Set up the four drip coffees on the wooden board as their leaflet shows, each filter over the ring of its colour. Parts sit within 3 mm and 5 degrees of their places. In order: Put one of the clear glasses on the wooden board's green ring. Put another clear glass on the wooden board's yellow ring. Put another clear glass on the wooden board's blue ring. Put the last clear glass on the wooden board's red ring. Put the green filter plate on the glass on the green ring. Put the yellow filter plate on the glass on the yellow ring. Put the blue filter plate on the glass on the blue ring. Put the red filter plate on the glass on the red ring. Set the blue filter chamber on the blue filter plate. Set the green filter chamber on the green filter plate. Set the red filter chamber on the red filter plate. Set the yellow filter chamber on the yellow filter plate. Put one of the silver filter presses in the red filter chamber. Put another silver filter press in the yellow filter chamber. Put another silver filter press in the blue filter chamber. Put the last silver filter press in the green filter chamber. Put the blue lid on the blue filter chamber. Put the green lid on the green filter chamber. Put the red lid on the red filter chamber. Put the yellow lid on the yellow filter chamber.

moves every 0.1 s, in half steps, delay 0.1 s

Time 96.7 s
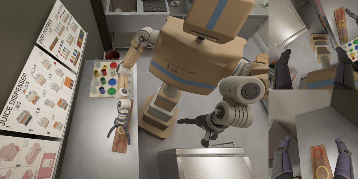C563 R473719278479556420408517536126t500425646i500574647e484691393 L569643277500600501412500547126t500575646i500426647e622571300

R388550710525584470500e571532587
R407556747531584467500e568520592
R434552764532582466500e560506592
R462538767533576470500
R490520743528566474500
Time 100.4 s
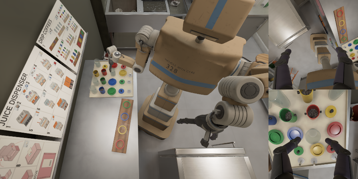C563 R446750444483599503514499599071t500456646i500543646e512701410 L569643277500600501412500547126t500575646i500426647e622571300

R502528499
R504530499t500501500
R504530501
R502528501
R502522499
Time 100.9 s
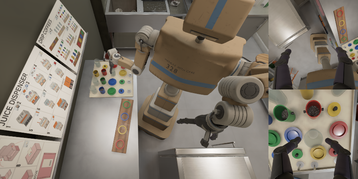C563 R446759444483599502514500599070t500456646i500543646e509700404 L569643277500600501412500547126t500575646i500426647e622571300

R502516501
R502512501
R502506501
hold
hold
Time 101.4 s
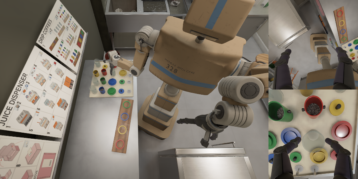C563 R446764444483599502514500599070t500456646i500543646e507700402 L569643277500600501412500547126t500575646i500426647e622571300

hold
Rt500505500i500495500
hold
Rt500505500i500495500
Rt500505500i500495500
Rt500505500i500495500
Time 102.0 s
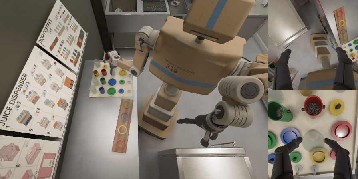C563 R446764444483599502514500599060t500462646i500538646e507700402 L569643277500600501412500547126t500575646i500426647e622571300

Rt500505500i500495500
Rt500501500i500499500
Rt500505499i500493499
Rt500509498i500488498
Rt500511498i500484497
Rt500510498
Rt500511498i500484497
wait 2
R502484499
R503470495500498500500
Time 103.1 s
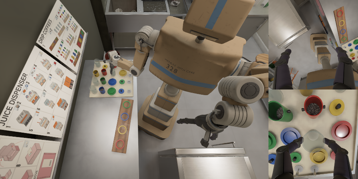C563 R446764444483599502514500599053t500466646i500535646e507700402 L569643277500600501412500547126t500575646i500426647e622571300

R502462477500494500500
R500460454499488498500
R502466429499482498500
R507474409499478496500
R512478397498476499500
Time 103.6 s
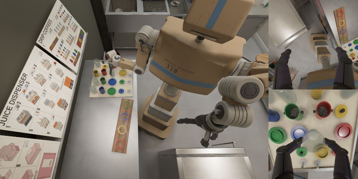C563 R445755434484599502505499600053t500466646i500535646e515701406 L569643277500600501412500547126t500575646i500426647e622571300

R517482400498478499500
R523482401498478499500
R529484405498476501500
R534484404498476501500
R541482404498476501500
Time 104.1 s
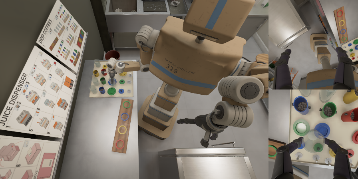C563 R450751406486599499484499599053t500466646i500535646e524700413 L569643277500600501412500547126t500575646i500426647e622571300

R546482409498478501500
R548482410498478501500
R555482411496476501500
R560482414496476499500
R561482419498476499500
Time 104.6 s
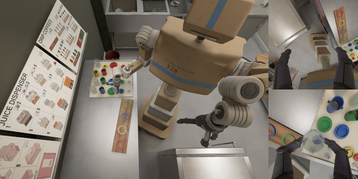C563 R463747381486599495463499593053t500466646i500535646e523699425 L569643277500600501412500547126t500575646i500426647e622571300

R566484422498474501500
R568496430496474501500
R562510438496478501500
R544524457496484501500
R528536474496488501500
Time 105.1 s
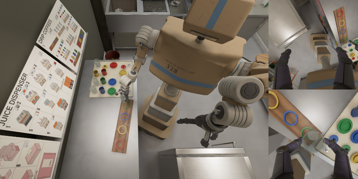C563 R480747361487599492443499582053t500466646i500535646e514698427 L569643277500600501412500547126t500575646i500426647e622571300

R515532488
R507520496
R502510499
hold
R502496501
